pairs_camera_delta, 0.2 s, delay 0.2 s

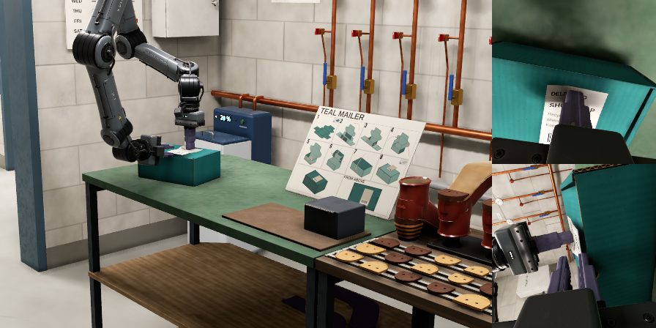R -258 -46 2372, 53 -1 85, -10 99 8, 13. L -194 -63 2474, 0 97 24, 85 12 -51, 0. Base. Camera 1405, 1 -97 -23

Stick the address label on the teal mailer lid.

R: position x=-26 y=-28 z=-50 rotation rx=+0.1 ry=+0.0 rz=+0.0 grip=+27 | L: position x=-15 y=+2 z=-24 rotation rx=-0.5 ry=+0.0 rz=+0.1 grip=+1 | base forward=+0 left=+0 turn_left=+0.0
